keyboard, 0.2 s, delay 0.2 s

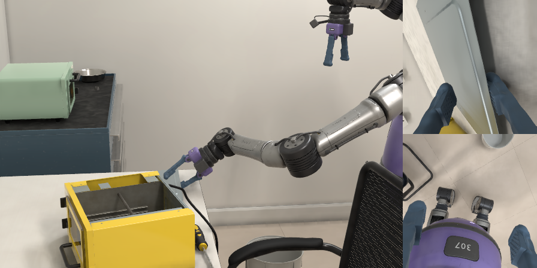R 442 420 2098, 0 100 0, 64 0 77, 100. L -91 755 1872, -81 57 -9, 57 82 7, 37. Camera 1538, 0 31 95, 100 0 0

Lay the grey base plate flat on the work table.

L> d15 r10 w2 l2 z10
